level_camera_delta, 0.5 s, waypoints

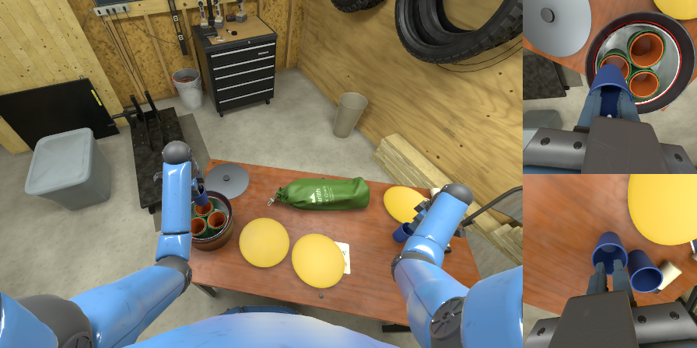R 584 804 342, 0 100 0, 84 0 55, 13. L -236 699 430, 0 100 7, 9 7 -99, 26. Base. Head 0 54. Camera 927, 0 81 59, 100 0 0

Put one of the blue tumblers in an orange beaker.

R500507500 L499512499497500499503 B500500500
